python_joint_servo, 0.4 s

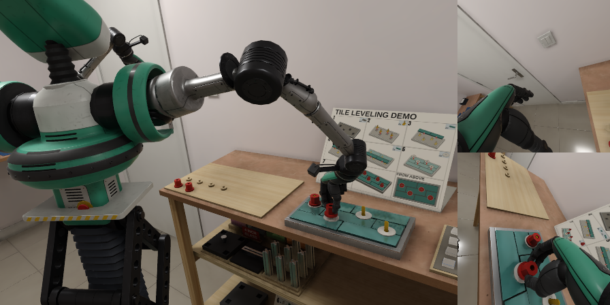R joints 57 116 -112 82 -2 43 67, 142 -644 919, 0 0 -100, 94 33 0, 19, tips 15 30 124, 24 65 125, 6 62 124, -10 42 56, -22 41 51. L joints 85 19 -49 87 47 -107 47, 547 60 1295, 0 0 -100, -100 0 0, 96, tips 15 12 123, 21 -106 124, 4 -106 125, -13 -107 122, -28 -104 102. Torso joints 375. Base. Camera -705 -555 1412, 92 21 -33, 18 -97 -13
right.servo_j([0.991, 2.022, -1.962, 1.431, -0.042, 0.758, 1.161])
right.gripper.move(0.019)
right.move_thumb(0.015, 0.030, 0.124)
right.move_index(0.024, 0.065, 0.125)
right.move_middle(0.006, 0.062, 0.124)
right.move_ring(-0.010, 0.042, 0.056)
right.move_little(-0.022, 0.041, 0.051)
left.servo_j([1.487, 0.327, -0.852, 1.523, 0.813, -1.861, 0.815])
left.gripper.move(0.096)
left.move_thumb(0.015, 0.012, 0.123)
left.move_index(0.021, -0.106, 0.124)
left.move_middle(0.004, -0.106, 0.125)
left.move_ring(-0.013, -0.107, 0.122)
left.move_little(-0.028, -0.104, 0.102)
torso.move(0.375)
base.move(0.000, 0.000, 0.000)

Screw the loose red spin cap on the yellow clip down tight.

right.servo_j([1.071, 2.223, -2.005, 1.877, 0.333, -0.105, 1.488])
right.gripper.move(0.004)
right.move_thumb(0.019, 0.048, 0.118)
right.move_index(0.022, 0.053, 0.121)
right.move_middle(0.006, 0.056, 0.121)
right.move_ring(-0.011, 0.043, 0.056)
right.move_little(-0.021, 0.041, 0.051)
left.servo_j([1.489, 0.325, -0.853, 1.521, 0.812, -1.861, 0.814])
